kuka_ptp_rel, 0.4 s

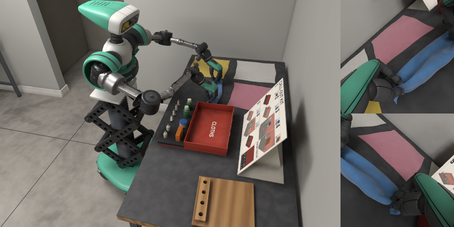R joints 78 19 -79 90 40 -72 65, 564 58 31, 0 8 -100, 99 16 1, 0, tips 15 38 126, 21 53 126, 5 53 127, -13 47 122, -28 49 109. L joints 53 60 -48 104 58 -60 28, 564 247 31, 0 -9 -100, -98 19 -1, 0, tips 16 -39 126, 23 -53 126, 4 -54 127, -13 -47 122, -28 -49 109. Torso joints 233. Base. Camera 722 -1254 975, -23 74 -63, 96 26 -5

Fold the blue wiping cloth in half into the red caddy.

R: PTP_REL {A1 2.15, A2 -0.39, A3 2.15, A4 -0.05, A5 2.40, A6 -2.44, A7 -1.69}
L: PTP_REL {A1 3.01, A2 -0.54, A3 1.39, A4 -0.08, A5 2.09, A6 -3.86, A7 -0.85}
